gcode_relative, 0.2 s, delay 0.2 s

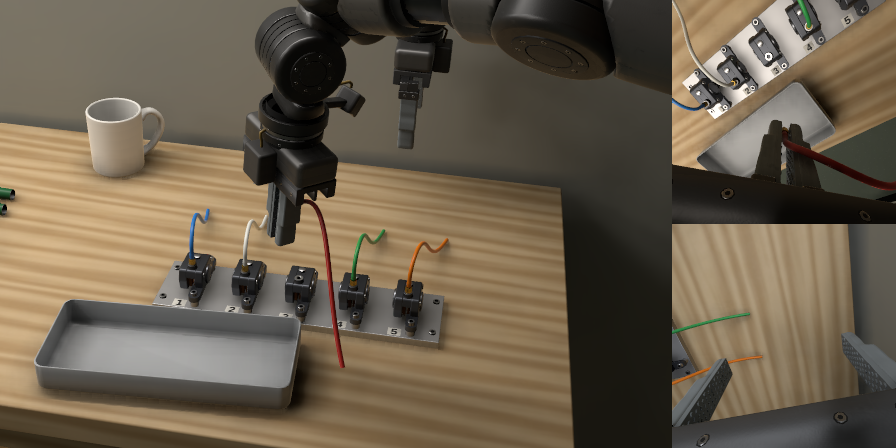R 579 -257 151, 0 0 -100, 0 -100 0, 110. L 687 66 167, 9 -3 -100, -67 74 -8, 7. Camera 508 918 753, 12 -82 -55, -99 -17 4

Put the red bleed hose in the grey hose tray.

T2 G91 G1 X2.3 Y5.5 Z-3.0 A1.9 B-0.5 C-18.8 S0.0
